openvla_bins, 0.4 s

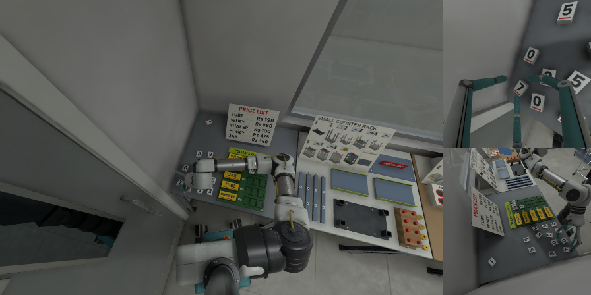R -232 184 1132, -52 10 85, 70 63 35, 56, tips 0 -34 200, 30 17 200, -30 17 200. Base. Camera 1154, 0 -46 -89

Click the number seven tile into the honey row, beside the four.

119 134 138 129 126 133 81 128 128 128 128 128 128 128 128 128 128 128 128
